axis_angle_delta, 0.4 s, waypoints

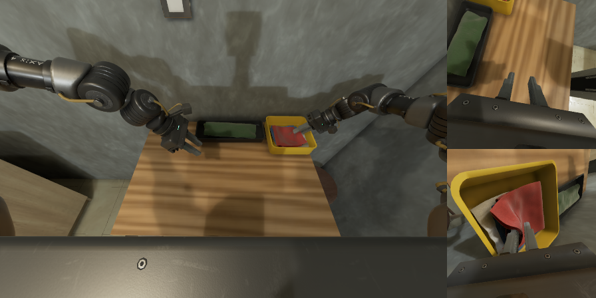R 606 -352 53, 5 67 -74, 5 74 67, 13. L 427 90 174, -1 -58 -82, -100 2 0, 30. Base. Head 0 55. Camera 122 0 603, 57 0 -82, 0 -100 0

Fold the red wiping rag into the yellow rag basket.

right position: 0.0 -0.3 0.4
left position: 0.0 0.0 0.0
base: 0.0 0.0 0.0
